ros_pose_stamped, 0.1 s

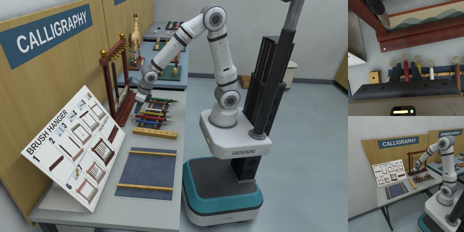R 532 -39 61, 32 -11 -94, -33 -94 0, 26. Base. Camera 507 957 687, -14 -82 -56, -99 16 2
pose: {position: {x: 0.5323, y: -0.0385, z: 0.0610}, orientation: {x: 0.971, y: -0.166, z: 0.167, w: 0.026}}
gripper: {position: 0.0257}
base: {forward: 0.0000, left: 0.0000, turn_left: 0.000}

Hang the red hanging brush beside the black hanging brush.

pose: {position: {x: 0.5331, y: -0.0385, z: 0.0579}, orientation: {x: 0.971, y: -0.166, z: 0.168, w: 0.026}}
base: {forward: 0.0001, left: 0.0000, turn_left: 0.000}
